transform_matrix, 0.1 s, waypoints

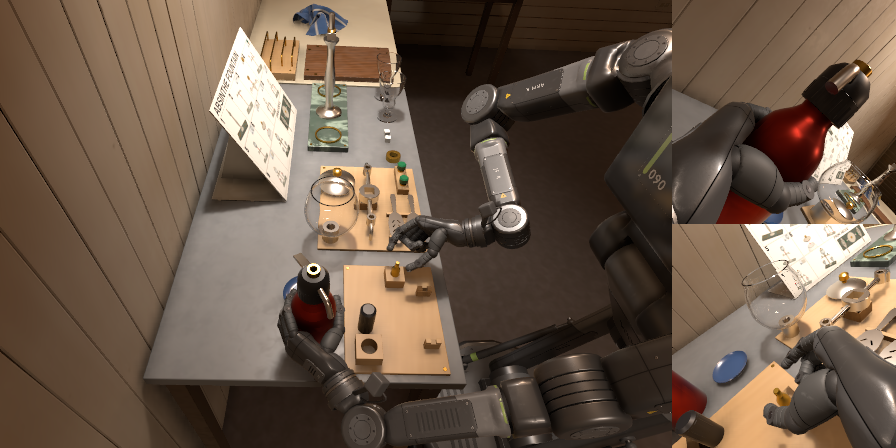R 395 -132 76, 73 42 -53, 50 -87 0, 30, tips 15 16 124, 15 77 125, 7 43 74, -10 40 66, -21 39 60. L 580 -2 114, -10 -99 -1, -97 10 -22, 53, tips 31 -11 122, 22 -85 124, 4 -75 128, -12 -78 122, -27 -89 109. Base. Camera 590 401 762, -7 -67 -74, -100 5 4
right matrix: 0.465 0.499 0.731 0.395 0.264 -0.867 0.424 -0.132 0.845 -0.004 -0.535 0.076; gripper: 0.030; thumb: 0.015 0.016 0.124; index: 0.015 0.077 0.125; middle: 0.007 0.043 0.074; ring: -0.010 0.040 0.066; little: -0.021 0.039 0.060
left matrix: -0.225 -0.969 -0.104 0.580 0.010 0.104 -0.995 -0.002 0.974 -0.225 -0.013 0.114; gripper: 0.053; thumb: 0.031 -0.011 0.122; index: 0.022 -0.085 0.124; middle: 0.004 -0.075 0.128; ring: -0.012 -0.078 0.122; little: -0.027 -0.089 0.109
base: 0.000 0.000 0.000

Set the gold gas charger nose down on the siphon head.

right matrix: 0.469 0.500 0.728 0.400 0.267 -0.866 0.423 -0.127 0.842 -0.004 -0.539 0.046; gripper: 0.023; thumb: 0.015 0.021 0.124; index: 0.015 0.074 0.125
left matrix: -0.195 -0.977 -0.087 0.576 0.007 0.087 -0.996 0.000 0.981 -0.195 -0.010 0.100; gripper: 0.039; thumb: 0.021 -0.058 0.109; index: 0.021 -0.060 0.122; middle: 0.005 -0.050 0.120; ring: -0.012 -0.073 0.121; little: -0.027 -0.088 0.110
